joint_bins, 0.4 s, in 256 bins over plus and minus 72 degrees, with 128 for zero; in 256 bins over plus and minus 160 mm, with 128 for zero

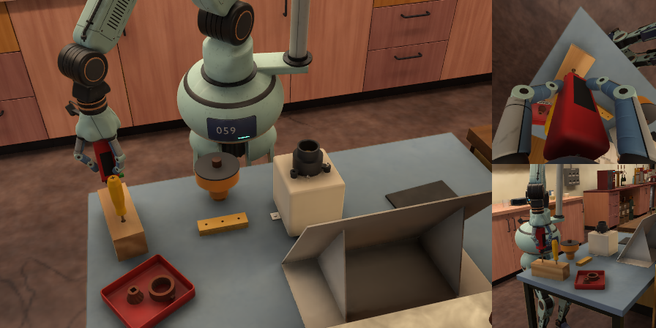R joints 36 24 104 7 45 -151, 375 -288 176, 0 0 -100, -34 94 0, 40, tips 0 -26 145, 26 15 146, -26 14 146. Torso joints 261. Base. Camera 1325 11 886, -79 2 -61, 4 100 -3

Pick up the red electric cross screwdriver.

125 113 126 126 145 135 46 128 128 128 128 128 128 128 128 128 128 128 128 128
